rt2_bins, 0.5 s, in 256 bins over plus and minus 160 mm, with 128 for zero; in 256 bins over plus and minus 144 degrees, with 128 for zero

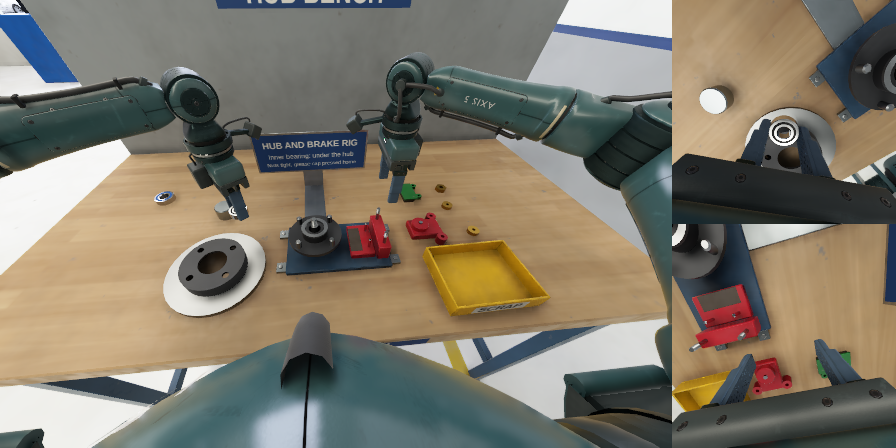R 514 -162 106, 1 0 -100, 100 -1 1, 78. L 471 165 100, 0 0 -100, -81 -59 0, 36. Base. Head -5 46. Camera 110 -7 410, 69 -6 -72, -9 -100 0

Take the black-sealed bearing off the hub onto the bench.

0 87 209 148 128 128 128 74 152 214 98 128 128 128 198 128 128 128 128 128
